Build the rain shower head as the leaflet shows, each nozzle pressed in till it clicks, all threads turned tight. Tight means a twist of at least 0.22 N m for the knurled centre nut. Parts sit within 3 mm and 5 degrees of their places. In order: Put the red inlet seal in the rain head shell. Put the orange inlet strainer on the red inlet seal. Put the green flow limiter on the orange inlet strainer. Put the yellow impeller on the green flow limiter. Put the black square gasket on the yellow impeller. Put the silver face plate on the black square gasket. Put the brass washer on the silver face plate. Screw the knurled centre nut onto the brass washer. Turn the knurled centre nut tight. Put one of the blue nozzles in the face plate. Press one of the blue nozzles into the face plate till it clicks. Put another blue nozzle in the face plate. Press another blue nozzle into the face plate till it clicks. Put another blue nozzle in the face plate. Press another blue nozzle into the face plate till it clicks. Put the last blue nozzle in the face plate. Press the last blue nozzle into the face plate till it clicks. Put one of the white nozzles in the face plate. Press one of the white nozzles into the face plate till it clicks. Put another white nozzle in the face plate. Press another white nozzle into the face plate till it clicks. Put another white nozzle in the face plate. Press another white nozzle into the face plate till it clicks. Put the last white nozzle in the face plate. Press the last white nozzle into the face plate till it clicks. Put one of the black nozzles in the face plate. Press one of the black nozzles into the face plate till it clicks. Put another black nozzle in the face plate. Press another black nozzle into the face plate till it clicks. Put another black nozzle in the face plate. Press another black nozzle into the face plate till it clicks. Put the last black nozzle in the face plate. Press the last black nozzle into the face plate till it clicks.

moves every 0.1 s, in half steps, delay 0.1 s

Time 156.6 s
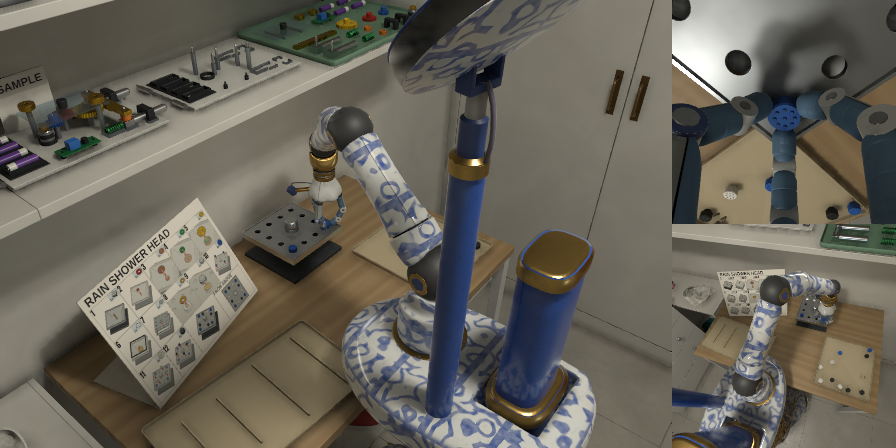C536 R488754604500600500539500592020t500482646i516509646m485509646e502647537

hold
Ri495498498
Rt500504498i494497497m506497497
Rt500503499i495498498m505497498
Rt500501500i499499500m502499500
Rt500499500i501500500m499500500
Rt500498500i501501500m499501500
Rt500498500i502501500m498501500
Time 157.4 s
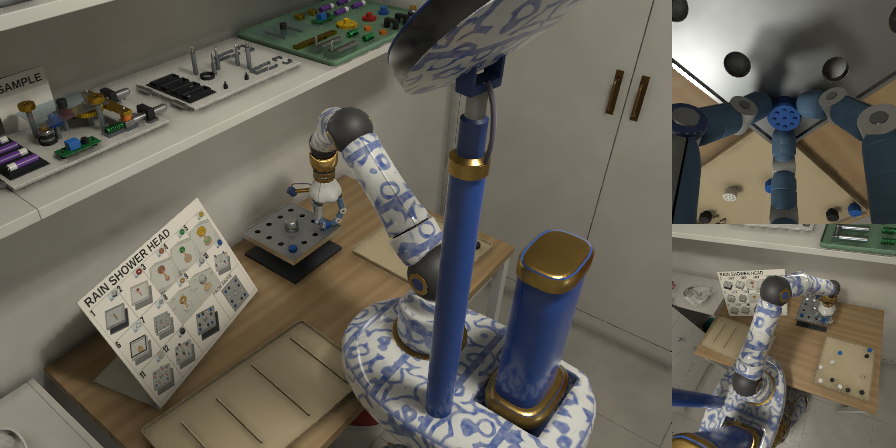C536 R488754604500600500539500592022t500481646i517509646m484509646e502648537

Rt500497500i502502500m498502500
R500496500
R500488500i501501500m498501500
R500480500t500499500m498501500
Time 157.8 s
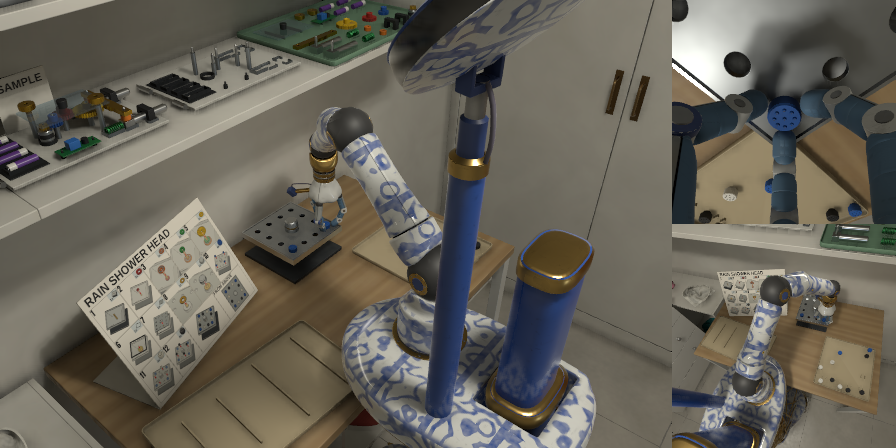C536 R488754604500600500539500592027t500478646i519511646m482511646e502648537

R501478498t500499500i501501500
R500478500t500501501i499500501m501499501
Rt500503501i497498501m503498501
Rt500504501
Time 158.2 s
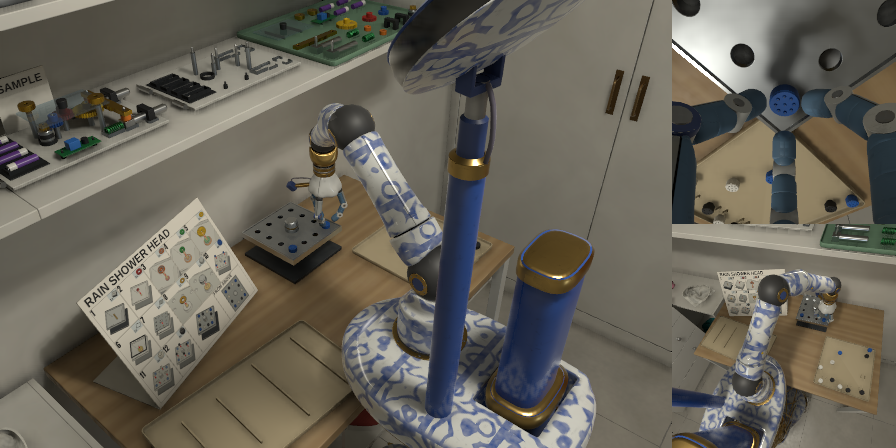C536 R488750604500600500539500592028t500478646i519511646m481511647e503646535

R500500500t500505500i496497500m505497500
R500500500t500506500i495497500m505497500
Rt500506500m505497500
Rt500505500i495497500m505497500
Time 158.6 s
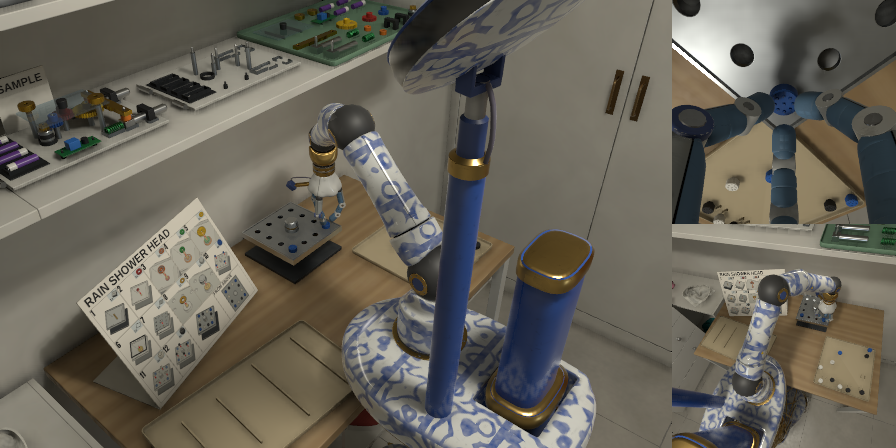C536 R488750604500600500539500592016t500485647i514508647m486508647e503646535

Rt500506500i495497500m505497500
R500500500t500506500i495497500m505497500
Rt500506500i495497500m505497500
Rt500505499i495497499m505497499
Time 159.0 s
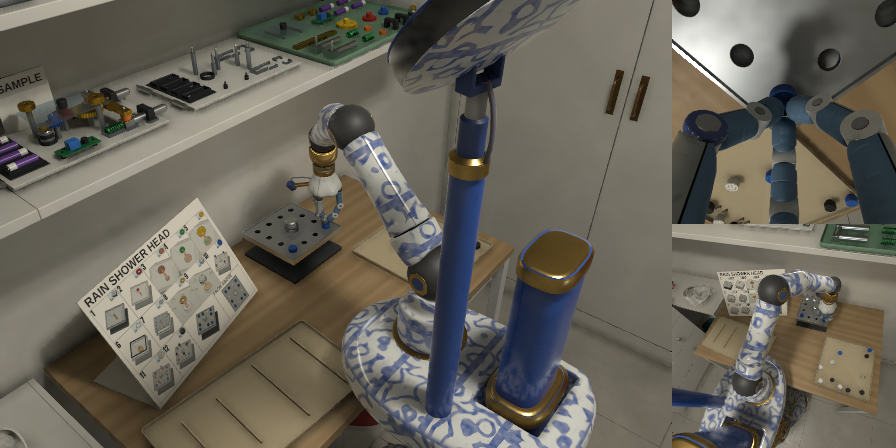C536 R487750604500600500539500592002t500492647i509505647m492505647e503646535

R500502500t500503499i497498498m504498498
R500510500t500505497i494496496m506496496
R500518500i494497497
R500524500m506496497
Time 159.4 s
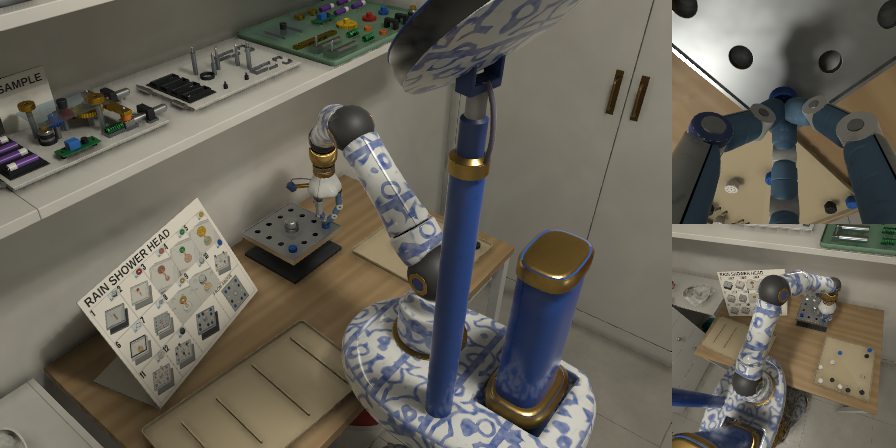C536 R488751604500600500539500592000t500493647i507504647m494504647e503646536

R500528500
R500530500498502499500
hold
hold
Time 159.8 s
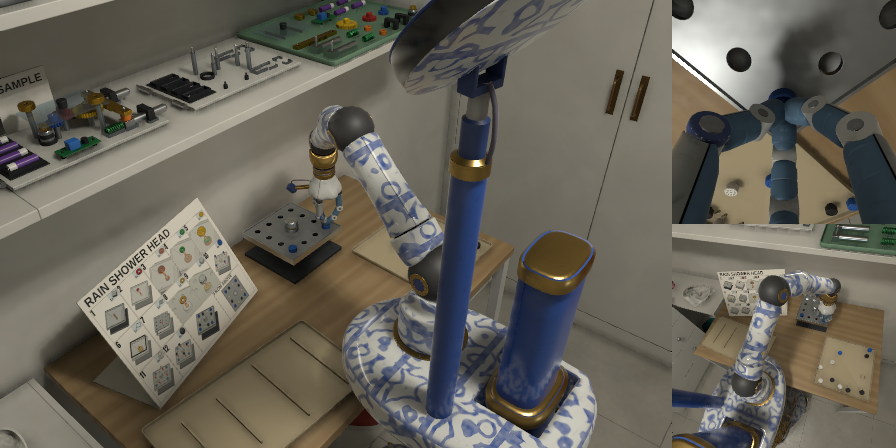C536 R487752604500600501539499592000t500493646i507504646m494504646e503647536

R500512500
R500496500i495497498m505497498
R503486500t500499500i500500499m500500499
R513474500t500490500i508505500m492505500
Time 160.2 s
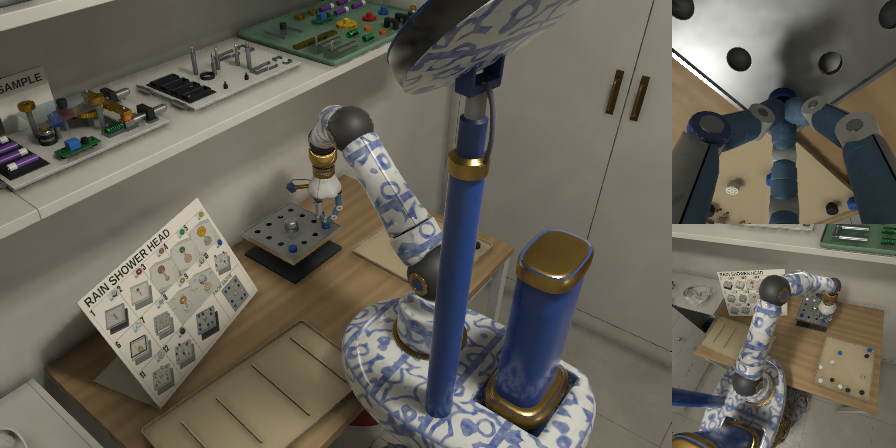C536 R487751604501600500539500592000t500493647i507504647m494504647e503647536

R537466501t500484500i513508500m486508500
R562466502t500485500i513507500
R583482504m491505500
R596502504i504502500
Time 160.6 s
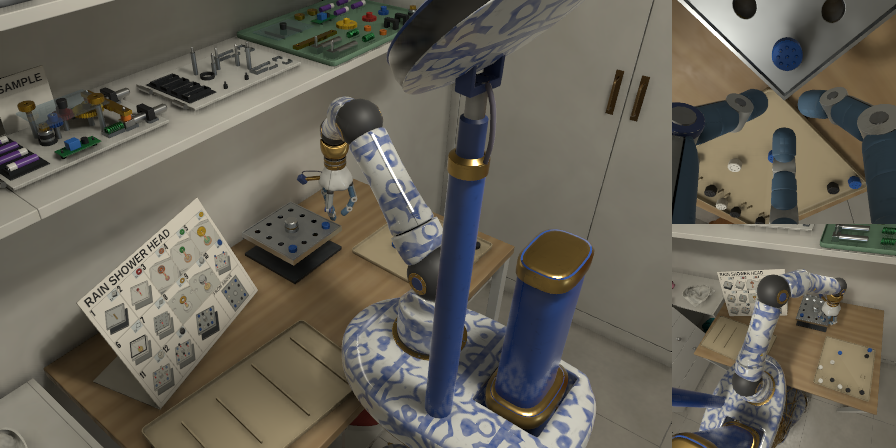C536 R497745604500600500539500592028t500477647i519511646m482511647e507642534

R598522505
R596536504500500500500
R593546501
R592550503
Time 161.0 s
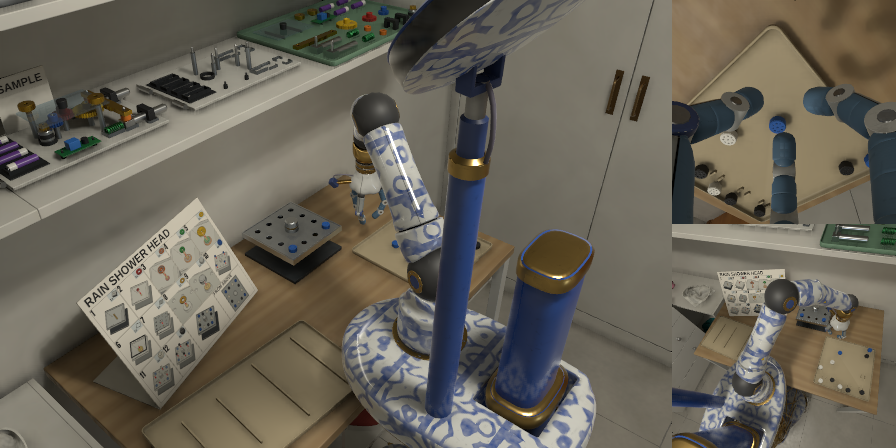C536 R518750605500600500539500592033t500475647i521512646m479512647e516641538

R582548503
R570542501
R549528502
R532518502
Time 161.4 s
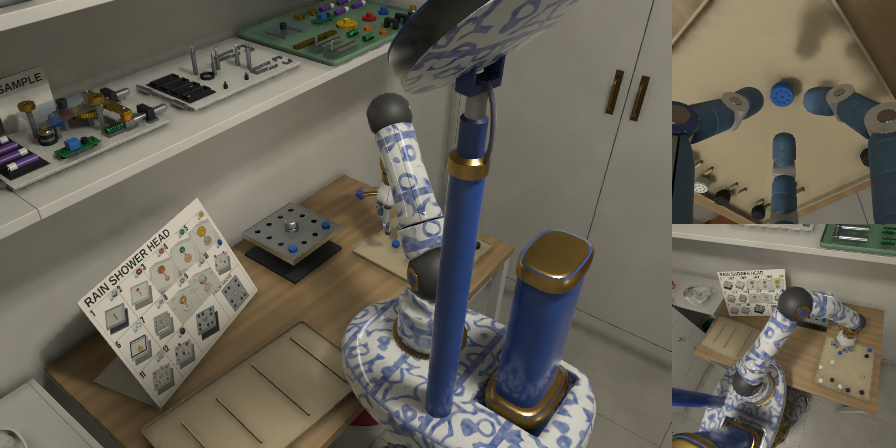C536 R535760605500600500539500592033t500475647i521512646m479512647e523644544

R514508501
hold
hold
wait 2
R498510499
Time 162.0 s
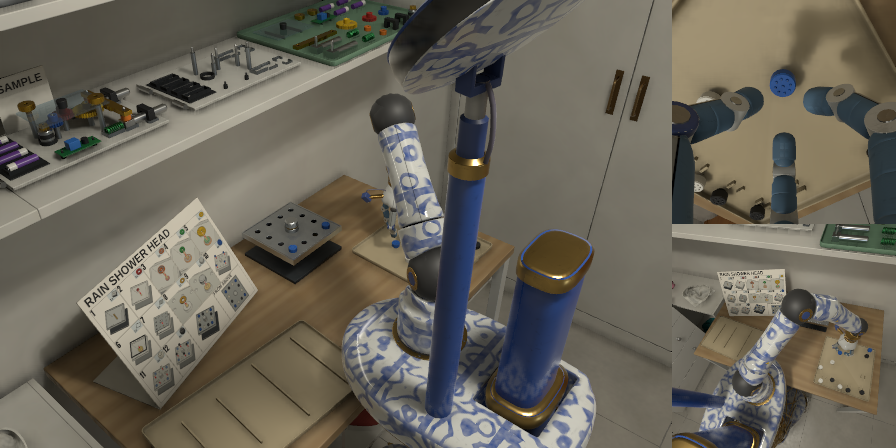C536 R538762606500600500539500592033t500475647i521512646m479512647e525645546

R498524499e493512509
R498538499e495520516
R498544499e498524519
R500538500502500501500e499522517
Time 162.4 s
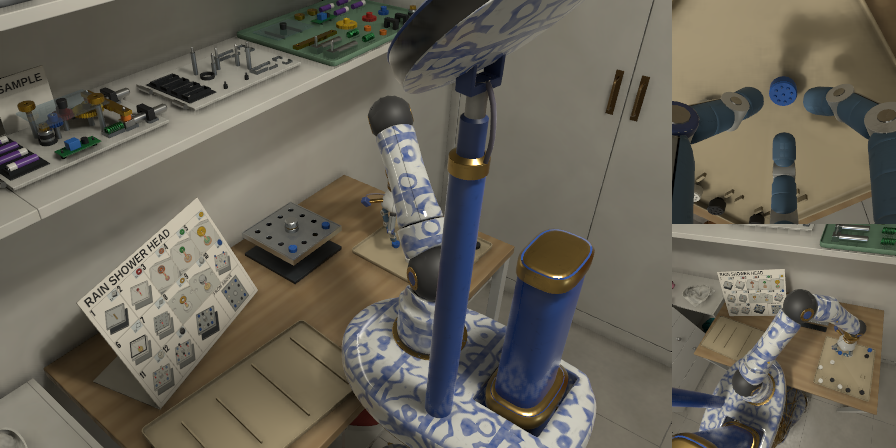C536 R538767605500600500539500592033t500475647i521512646m479512647e524648548

R500528500t500503500i498499500m503498500
R501516498t500509500i493496500m507496500
Rt500502499i498499499m502499499
R500500500t500505498i493496497m507496497
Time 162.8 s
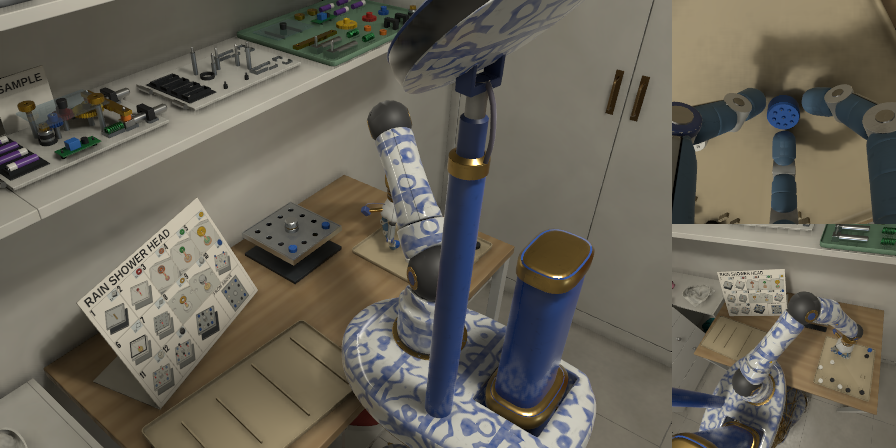C536 R538773605500600500539500592027t500479647i519511647m481511647e524651551

R500502500t500504500i497498500m504498500
Rt500503501i498499501m502498501
Rt500500499i499500499m501499499
Rt500503497i494497496m506496495
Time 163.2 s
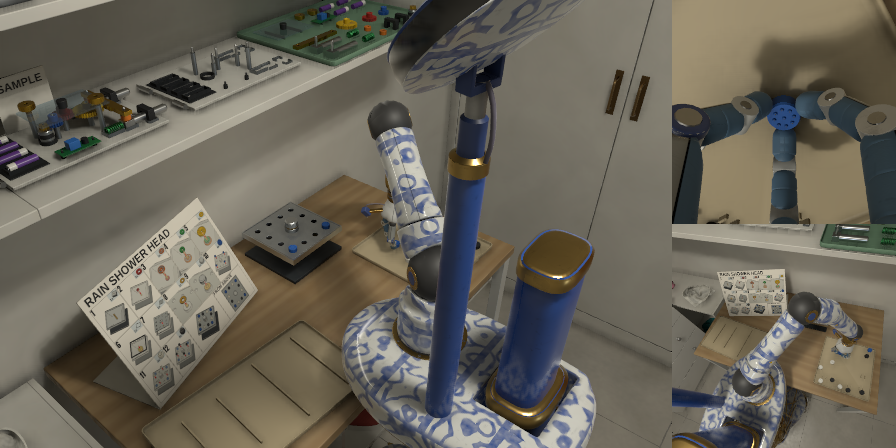C536 R538773605500600500539500592021t500482647i516509646m484510647e524651551

Rt500504497i494496496m507496495
R500502500500498500500t500505498i494496497m507496497
hold
Ri494497498
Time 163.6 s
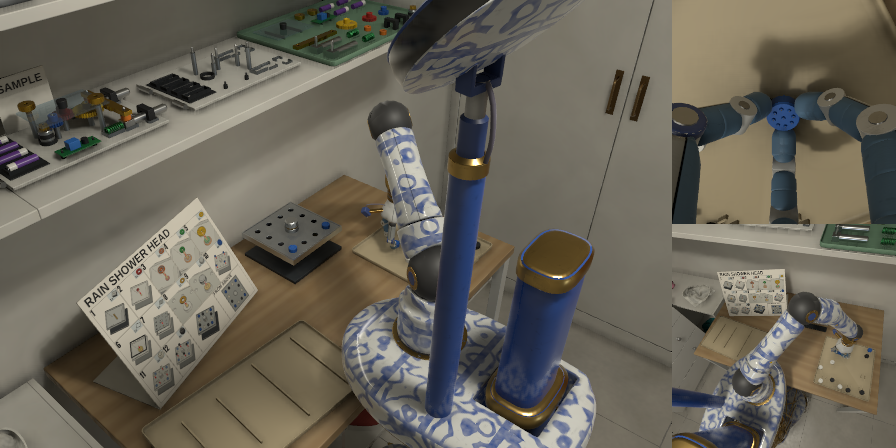C536 R538774605500600500539500592019t500482645i515508645m485509645e524651551

hold
hold
R500502500
hold
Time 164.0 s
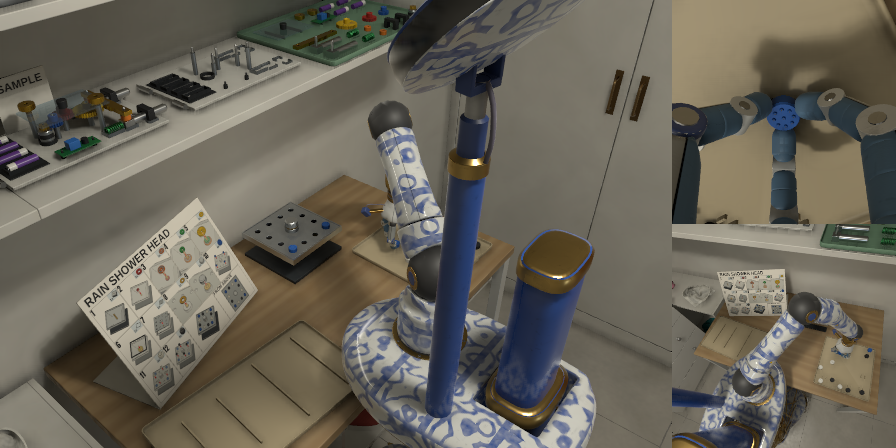C536 R538773605500600500538500592019t500482645i515509645m485509645e524651551

hold
R500490500
R496476499
R481456498500498500500
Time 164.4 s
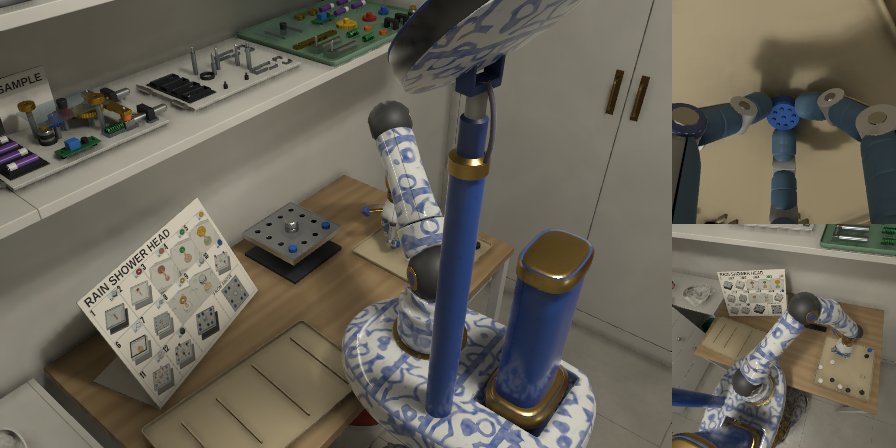C536 R538773605500600500538500592019t500482646i515509645m485509645e524651551

R461440498500496500500
R438434498498494499500
R424436497498494499500
R418438495500494500500
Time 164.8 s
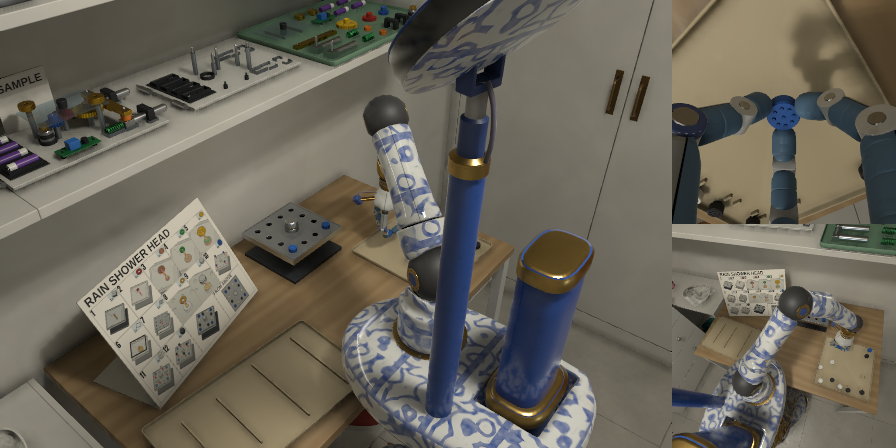C536 R530761605500600500536500593019t500482646i515509646m485509645e520645544

R418438495499494502500
R417436496499492502500
R417438496500492500500
R414442494500494500500
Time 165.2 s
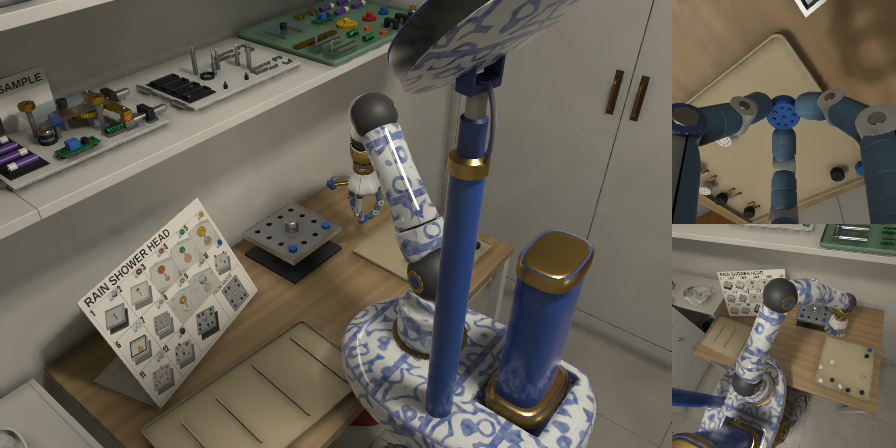C536 R512747604500600500531500595019t500482646i515509646m485509645e514640536

R408448495500494500500
R407462496498492499500
R400474496497492500500i494496497
R398488494499492502500
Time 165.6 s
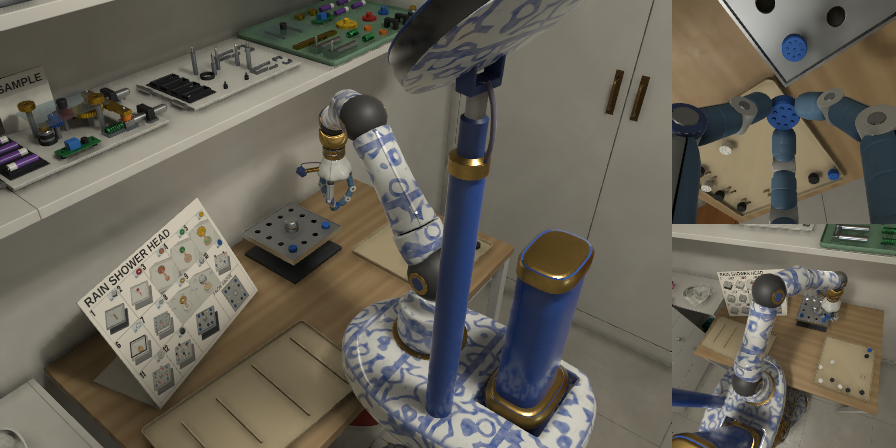C536 R492736603501600500526500597019t500482646i515509646m485509645e508639531

R398502494502492501500
R398514494502494501500
R398524494499494502500
R402528495499492502500
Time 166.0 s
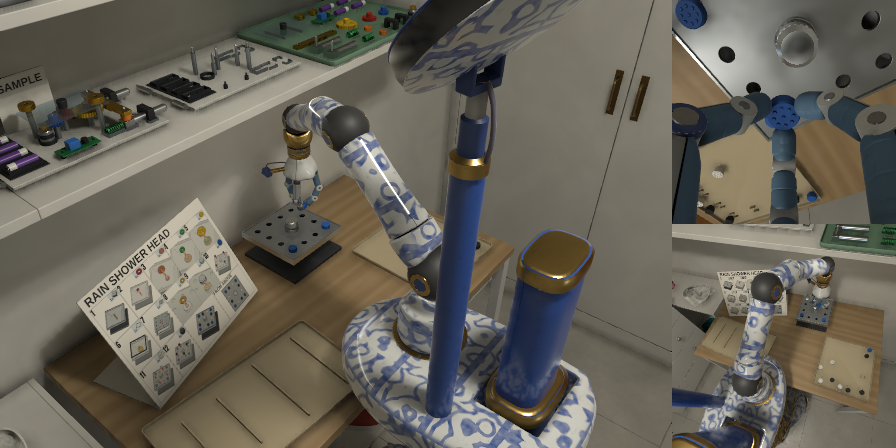C536 R469736602501600500521500598019t500482646i515508645m485509645e499646531

R401530494502492501500
R408528495502494501500
R421524494502496501500
R444518497500496503500
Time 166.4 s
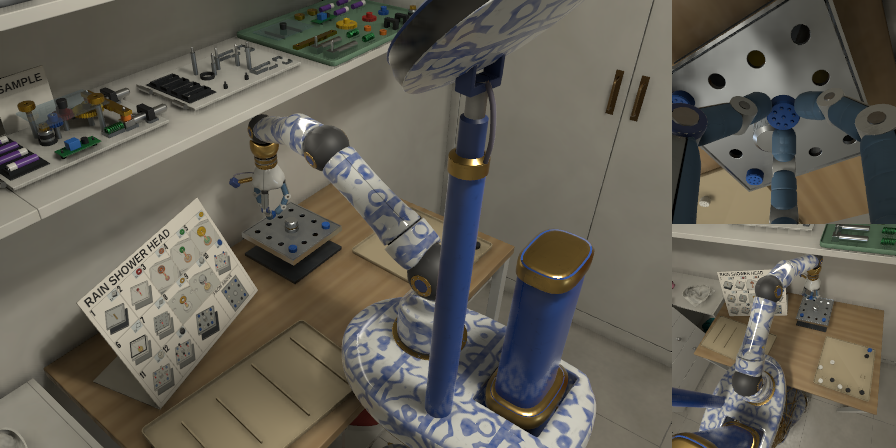C536 R448742601501600500516500599019t500482646i515508645m485509645e489658534

R466510499
R484504501
R497500500500500500500
hold
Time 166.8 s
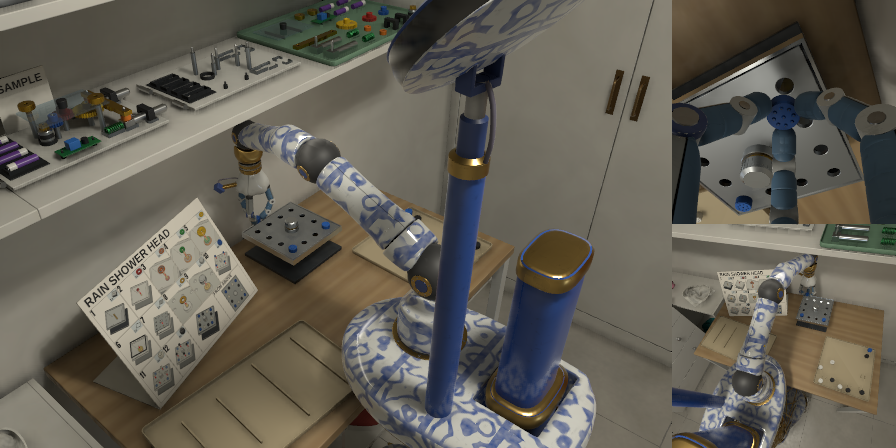C536 R439745600500600500514500599019t500482646i515508645m485509645e486665536

hold
hold
R500500500
R500504500
R500512500
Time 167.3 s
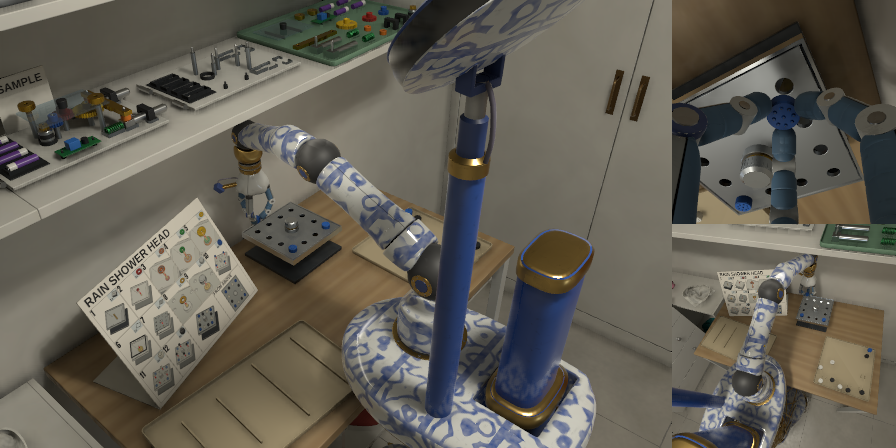C536 R439745600500600500514500599019t500482646i515508645m485509645e486665536

R500522500
R502530501
R500530503
R499522502
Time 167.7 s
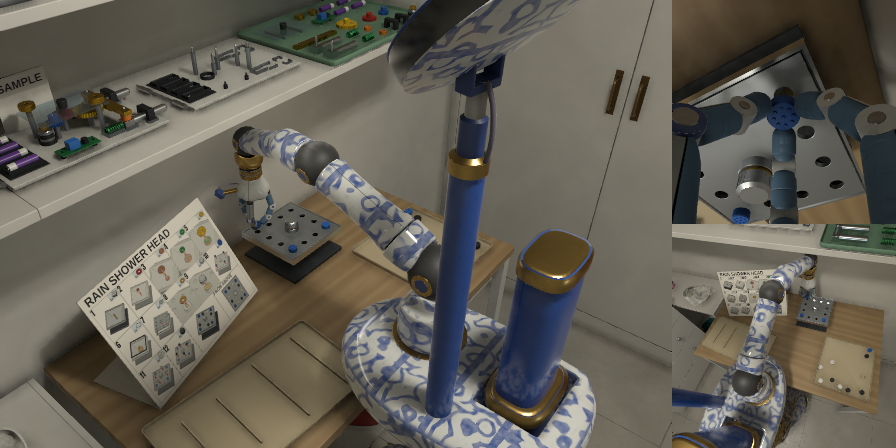C536 R439750600500600499514501599019t500482646i515508645m485509645e485667536

R500516500
R501514498
R500510500
hold
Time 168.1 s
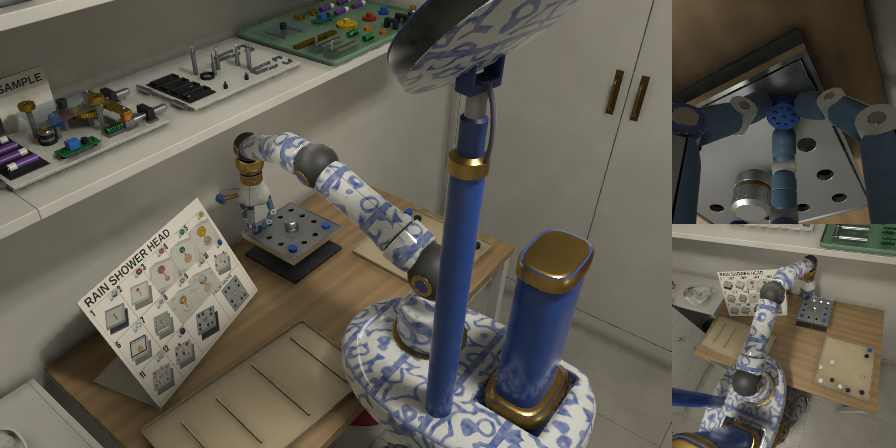C536 R439754600500600499514500599019t500482646i515508645m485509645e485669537

hold
R500502500t500504499i495497498m504498498
R500502500500498500500t500501499i498499499m501499499
Rt500499500i501500500m499500500
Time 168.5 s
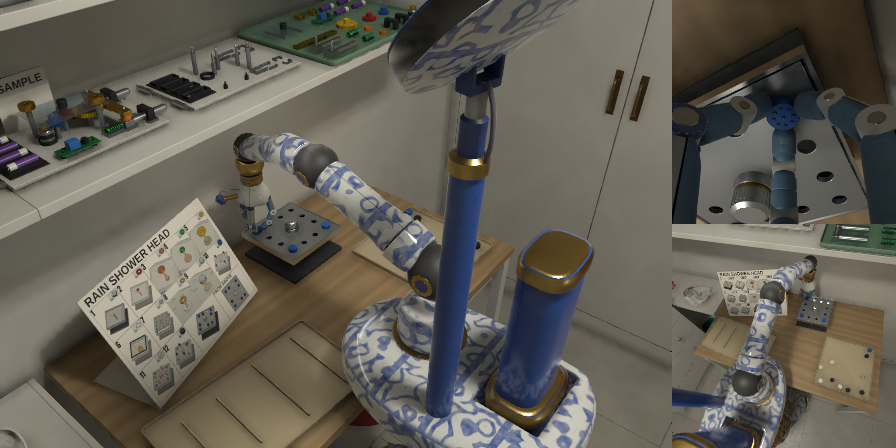C536 R439754600500600500514500599020t500482646i515508645m485509646e485669537

R500500500500500500500t500499500i501501500m499501500
Rt500498500i502501500m499501500
R500498500t500498500i502501500m498501500
R500490500t500498500i502501500
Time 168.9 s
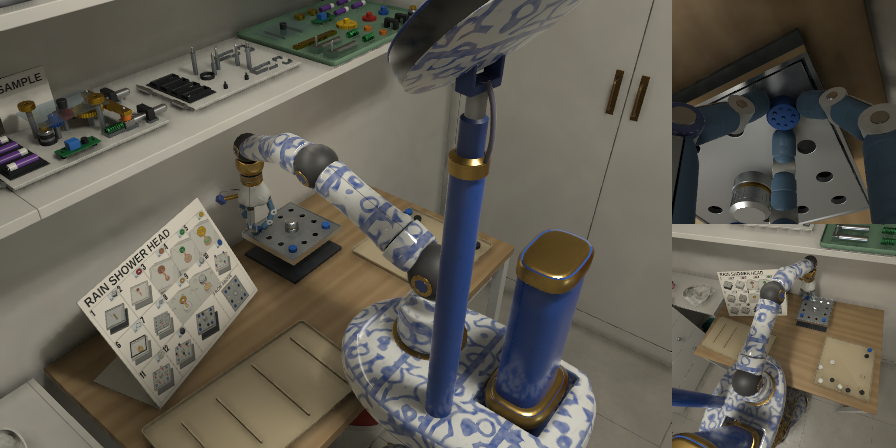C536 R439754600500600500513500599023t500480646i517509645m483510646e485669537

R500482500i502501500m498501500
R500478500t500498501i502502501m498501501
R500480500t500501501i499500501m501500501
Rt500504501i497499501m503499501
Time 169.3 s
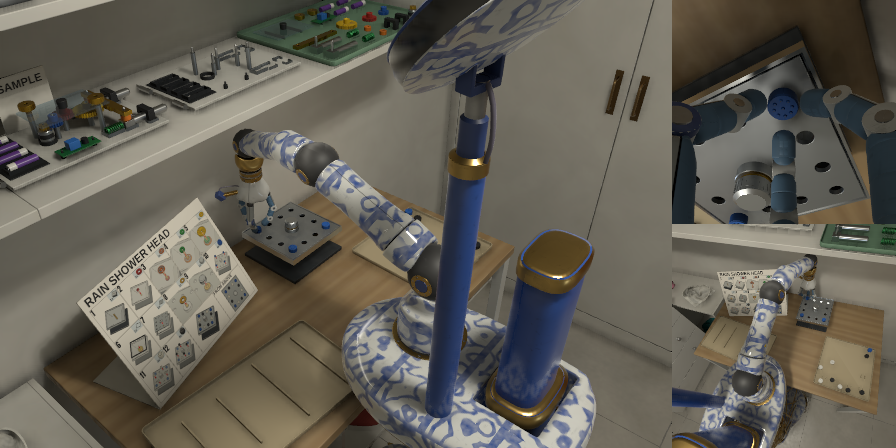C536 R439750600500600500513500599028t500477646i519511646m481511646e485668537

Rt500505500m504498500
Rt500506500i496498500m504497500
Rt500506500i496497500m505497500
Rt500505500i496497500
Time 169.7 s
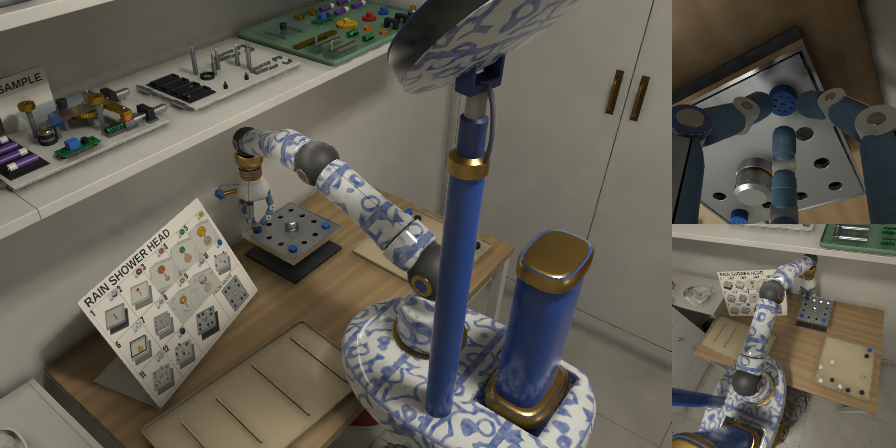C536 R439750600500600500513500599018t500484647i515509647m485509647e485667537

Rt500506500i495497500m505497500
Rt500506500i495498500m505497500
Rt500505500i495498500m505497500
Rt500506500i495497500m505497500
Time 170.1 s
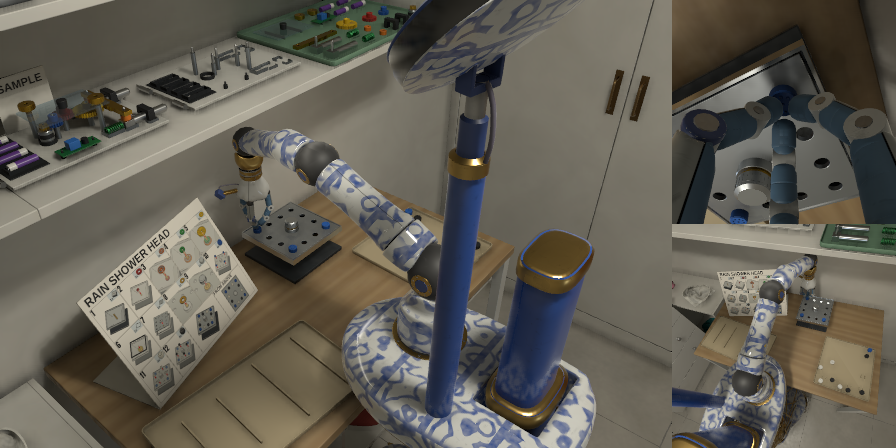C536 R439750600500600500513500599005t500491647i510506647m490505647e485667537

Ri495497500m505497500
R500502500t500502499i498499499m502499499
R500510500t500506497i494496496m507496496
R500518500i493496496m507495496
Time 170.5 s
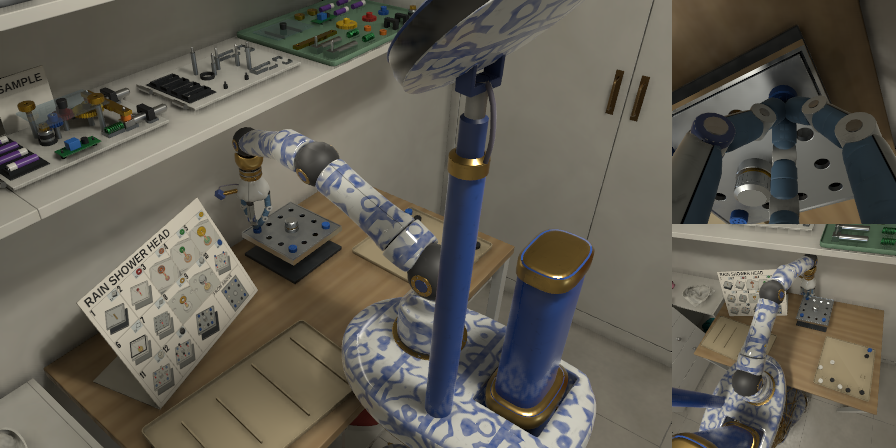C536 R439750601500600500513500599000t500493648i507505647m493505648e485667537

R500524500i494496497
R500528500
R500530500
hold
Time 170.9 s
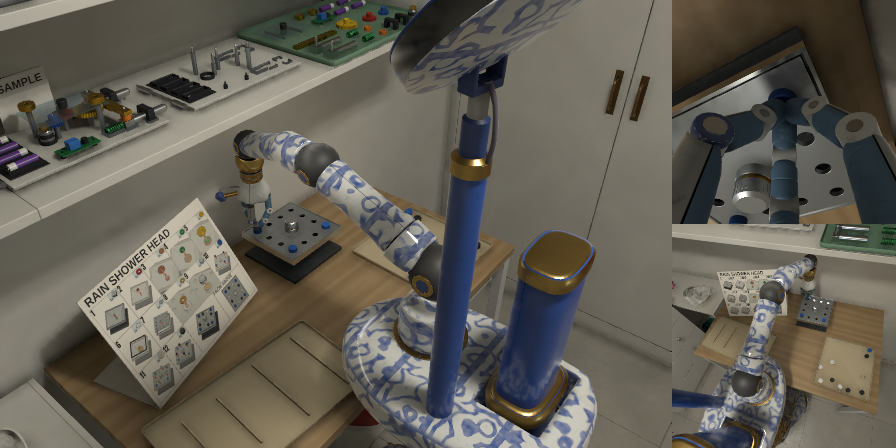C536 R439752600500600500513500599000t500494647i507504647m494504647e485668537

hold
R500512500
R500496500m506496497
R502484501t500499499i500499498m501499498
R510472503502502501500t500488499i509505499m491505499
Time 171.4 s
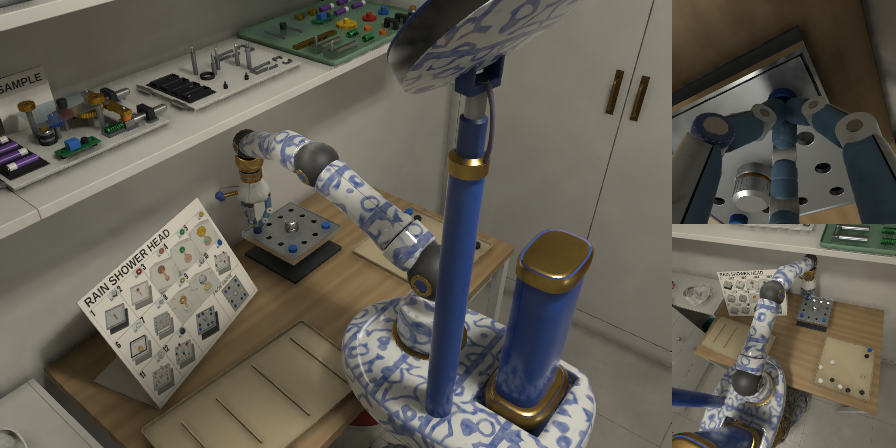C536 R439751601500600499513500599000t500494647i507504647m493504647e485668537

R533460513503506502500t500481499i515509499m484509499
R557454521503508502500t500483500i515508501
R575456530505510504500t500490500
R587466535505512504500
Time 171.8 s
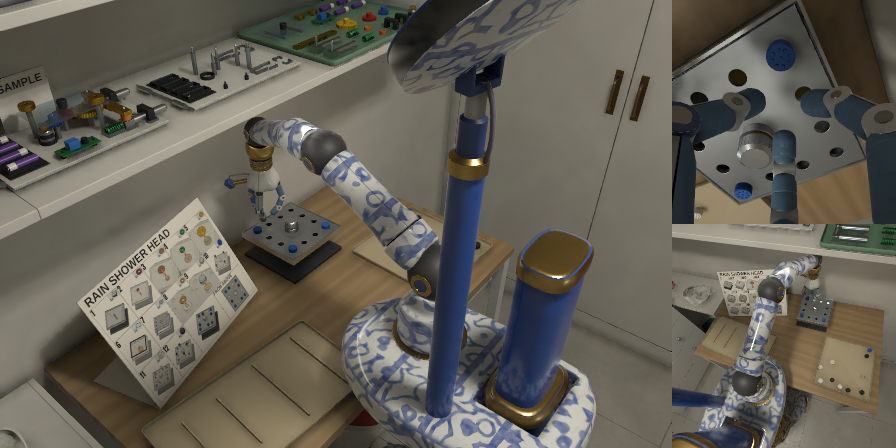C536 R448742604498600502518498598032t500475647i521512646m480512646e489660536

R591482535505512504500
R596498536505510504500m499500500
R597510538505510504500
R599518539505510504500
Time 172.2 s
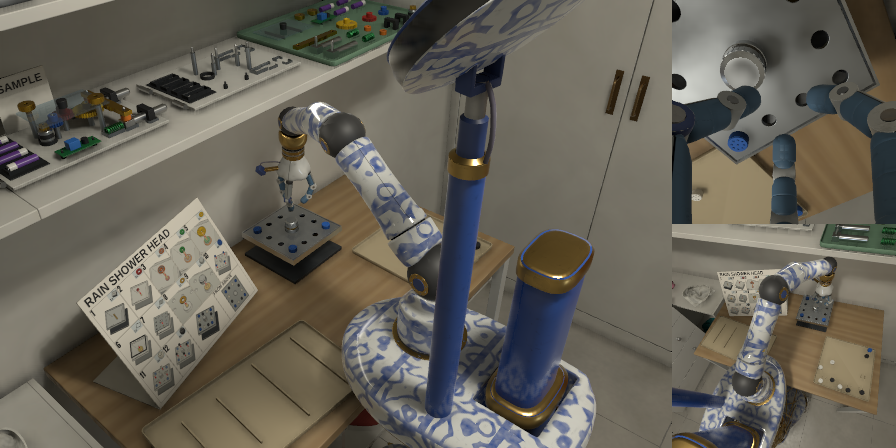C536 R468740612495600506526496596037t500473646i523513647m477513646e499651536

R596522539505510504500e532494517
R595524538506510502500
R596526536506510502500
R596524536505510504500
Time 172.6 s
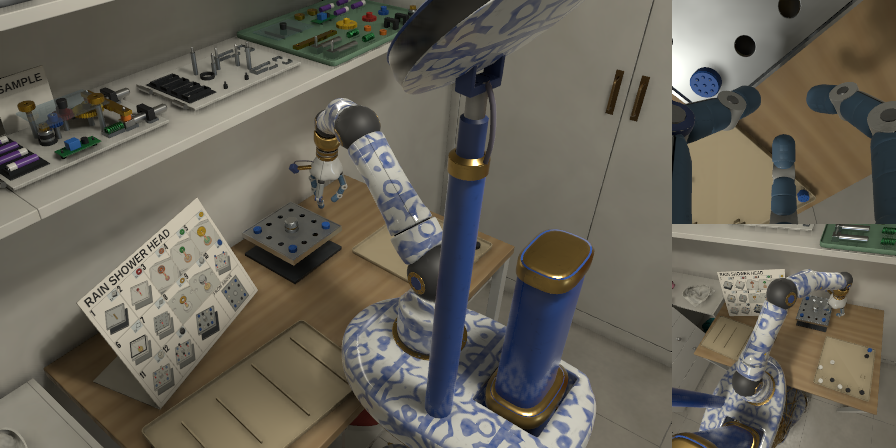C536 R489745620493599510533493594037t500473646i523513647m477513646e506649541

R595524538505510504500
R595524538505510504500
R593524537505510504500
R594524535506510502500
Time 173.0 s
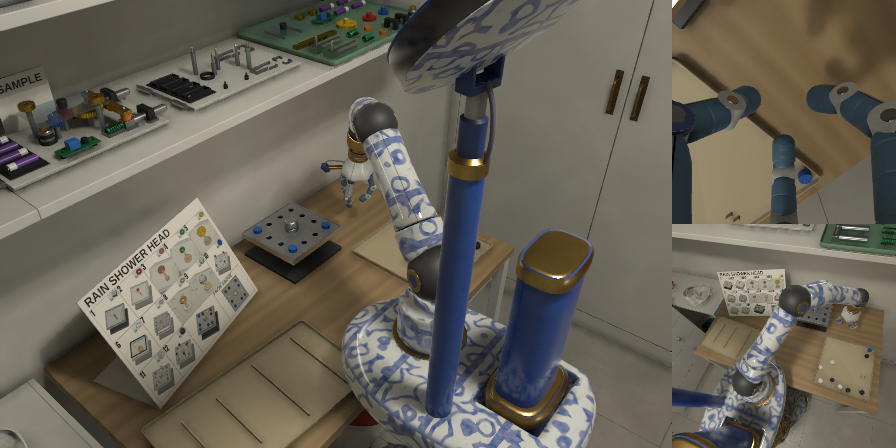C536 R510750629491599514541491591037t500473646i523513647m477513646e516650547

R596526536506512502500
R595524538506510505500
R595526538506510505500
R594524535505510504500
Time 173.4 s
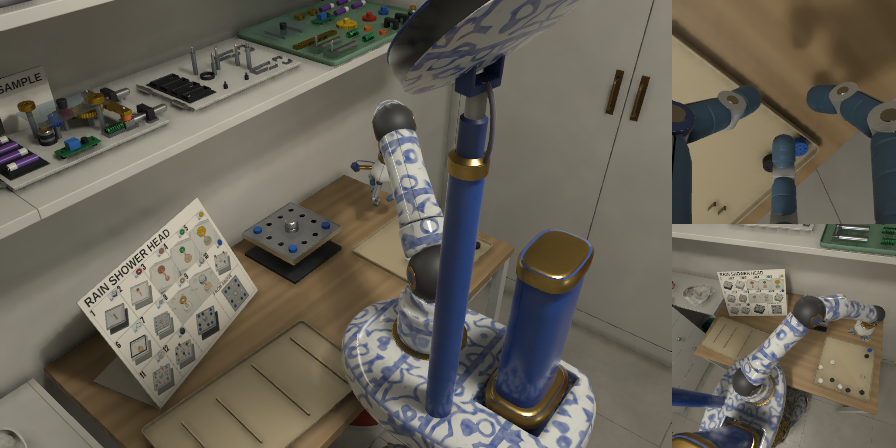C536 R531756637489598518548489587037t500473646i523513647m477513646e527654554

R585522533505510504500
R575520530506508502500
R554514522504506501500
R533506513
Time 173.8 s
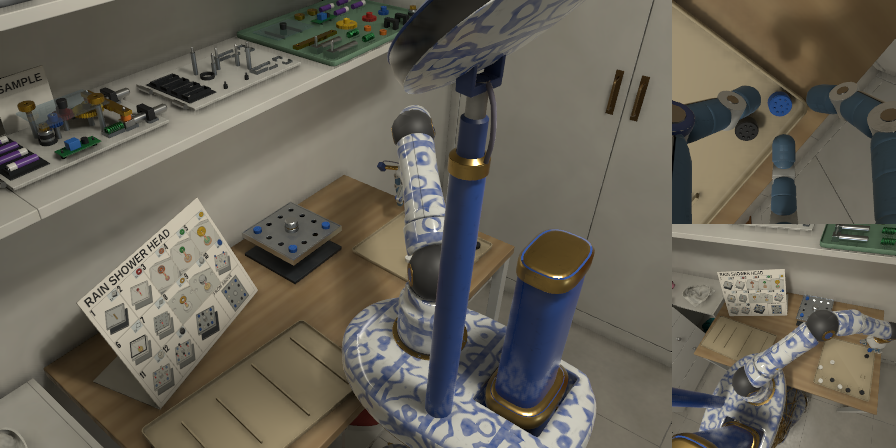C536 R549760644488597522554487583037t500473646i523513647m477513646e538661559

R515504504502502501500
R504500501
hold
hold
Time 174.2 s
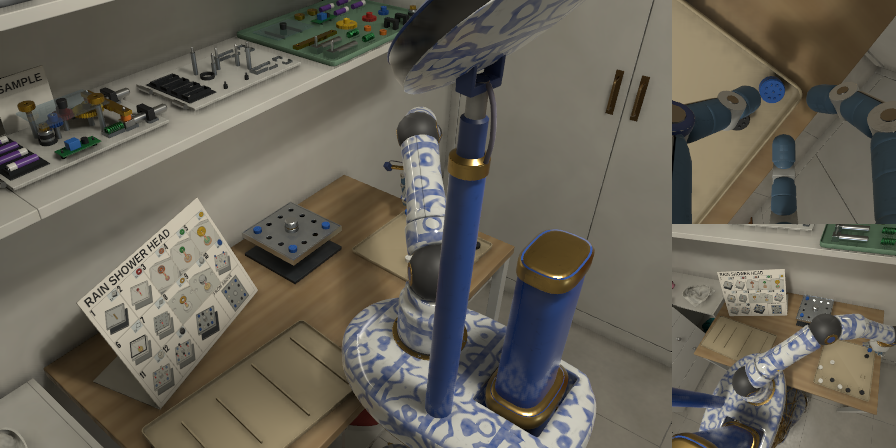C536 R552761645488597523555487582037t500473646i523513647m477513646e541663560

R499506502497500498500
R496512505495500496500
R493522509489500494500
R492532514486500492500
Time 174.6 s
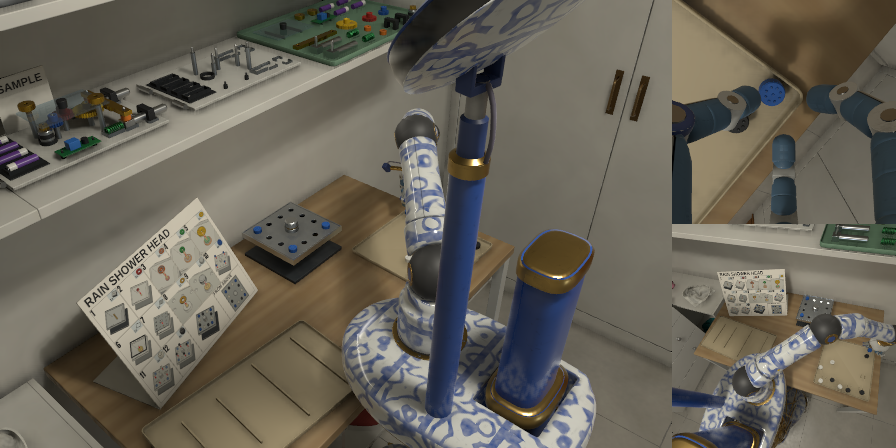C536 R551763645490597520555488583037t500473646i523513647m477513646e540665561

R493536512488500493500
R495536506492500497500
R499530502
R500522500t500503500i497499500m502499500
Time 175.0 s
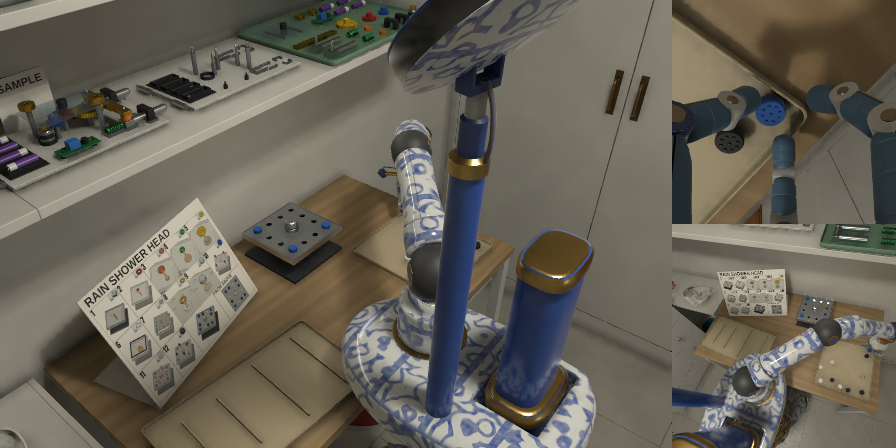C536 R550771647494599512554493584037t500473646i523513647m477513646e539676566

R499510502t500508500i492496500m507496500
R500504500t500507500i494497499m505497500
R500502500t500503499i494497498m505497499
R500502500t500502499i496498498m504498498
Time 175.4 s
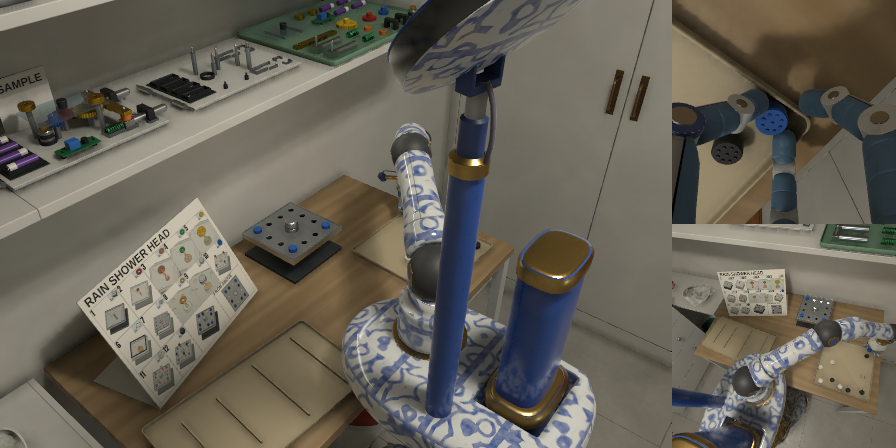C536 R550773647494599513554493584026t500479647i517510647m481511647e539679566

Rt500504499i496498499m505497498
R500502500
Rm503496499
Rm502495499
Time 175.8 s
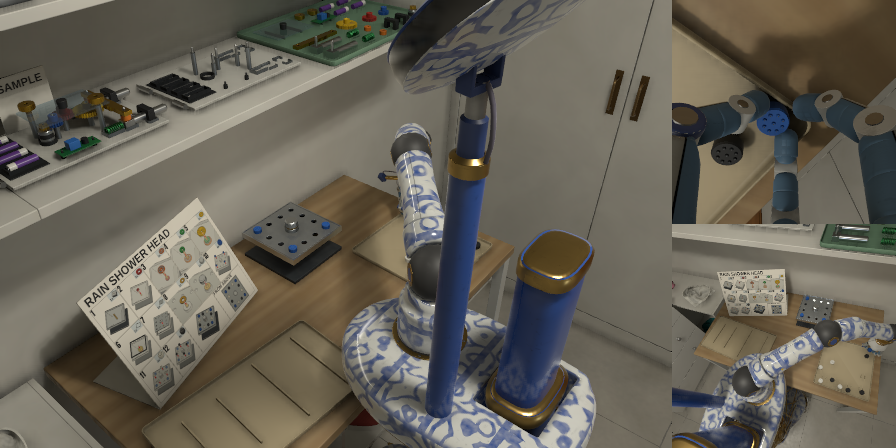C536 R550773647494599513554493584021t500480647i513508645m483512646e539679566

hold
hold
R500490500
R496478499500498500500
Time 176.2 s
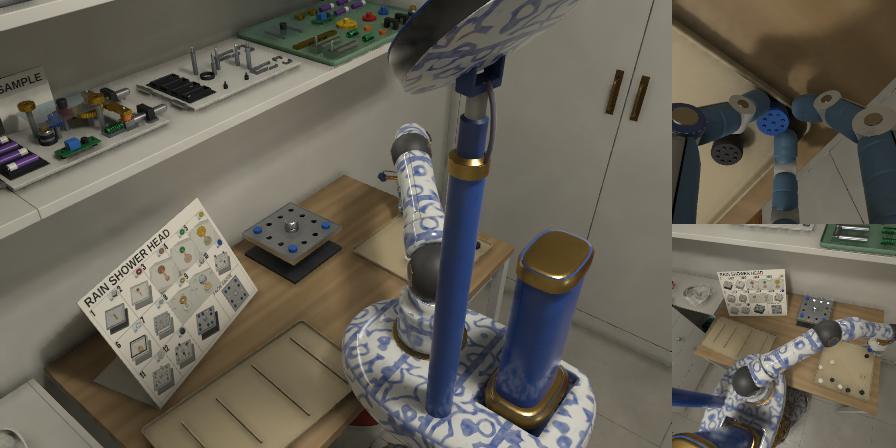C536 R550773647494599513554493584021t500480647i513508645m483511646e539679566

R476462494500492500500
R453454489500486500500
R429456483498480499500
R412464480498474499500
